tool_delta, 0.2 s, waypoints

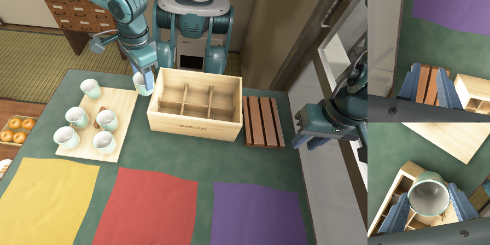R -107 413 396, -1 100 0, -59 -1 81, 58. L 294 419 200, 0 100 0, -99 0 13, 26. Base. Camera 1342, 2 85 52, 100 -2 0

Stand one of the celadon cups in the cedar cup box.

R467463499501500500489 L500500500 B500500500
